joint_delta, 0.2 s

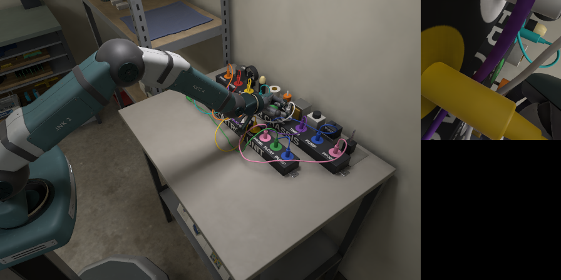R joints -8 59 77 -26 -79, 848 86 912, 79 -48 -39, 49 87 -8, 0, tips 18 35 106, 19 56 108, 7 46 62. Torso joints 624. Base. Camera 349 -540 1537, 23 69 -69, 92 -38 -8

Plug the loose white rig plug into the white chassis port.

R499501502497500499t502519489i503481487m500500500
